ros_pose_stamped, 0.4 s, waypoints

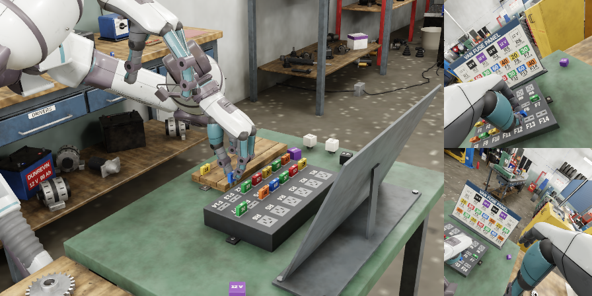R 653 69 364, 0 0 -100, 100 0 0, 119, tips 21 -14 152, 30 130 154, 6 130 155. L 673 251 113, 2 -1 -100, -100 -9 -2, 0, tips 21 -47 153, 25 -70 155, 9 -56 79. Base. Camera 1252 -545 620, -55 72 -42, 81 59 -5
right_pose: {position: {x: 0.6532, y: 0.0688, z: 0.3644}, orientation: {x: -0.707, y: -0.707, z: 0.001, w: 0.001}}
right_gripper: {position: 0.1190}
right_thumb: {thumb_x: 0.0213, thumb_y: -0.0136, thumb_z: 0.1519}
right_index: {index_x: 0.0299, index_y: 0.1296, index_z: 0.1536}
right_middle: {middle_x: 0.0057, middle_y: 0.1303, middle_z: 0.1545}
left_pose: {position: {x: 0.6729, y: 0.2506, z: 0.1134}, orientation: {x: -0.737, y: 0.675, z: -0.009, w: 0.004}}
left_gripper: {position: 0.0000}
left_thumb: {thumb_x: 0.0209, thumb_y: -0.0465, thumb_z: 0.1526}
left_index: {index_x: 0.0253, index_y: -0.0696, index_z: 0.1547}
left_middle: {middle_x: 0.0087, middle_y: -0.0558, middle_z: 0.0791}
base: {forward: 0.0000, left: 0.0000, turn_left: 0.000}

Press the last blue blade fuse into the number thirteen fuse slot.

right_pose: {position: {x: 0.6524, y: 0.0695, z: 0.3648}, orientation: {x: -0.707, y: -0.707, z: 0.001, w: 0.001}}
left_pose: {position: {x: 0.6779, y: 0.2462, z: 0.0927}, orientation: {x: -0.739, y: 0.673, z: -0.013, w: 0.003}}
left_gripper: {position: 0.0005}
left_thumb: {thumb_x: 0.0247, thumb_y: -0.0615, thumb_z: 0.1476}
left_index: {index_x: 0.0275, index_y: -0.0534, index_z: 0.1487}
left_middle: {middle_x: 0.0087, middle_y: -0.0557, middle_z: 0.0790}
